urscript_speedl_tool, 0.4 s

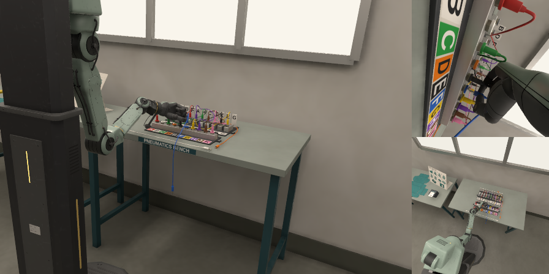R -62 454 1694, 95 26 -18, 19 -2 98, 0, tips 23 42 129, 25 66 132, 8 54 76, -13 52 67. Base. Camera 1400, 2 31 95, 100 -7 0

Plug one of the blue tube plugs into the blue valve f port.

speedl(in_tool([0.000, 0.000, 0.000, 0.00, 0.00, 0.00]), a=5)
rq_move(255)
set_thumb([-0.004, -0.024, 0.015])
set_index([-0.006, 0.023, 0.018])
set_middle([0.000, 0.003, -0.003])
set_ring([0.000, 0.003, -0.003])
set_base([0.000, 0.000, 0.000])
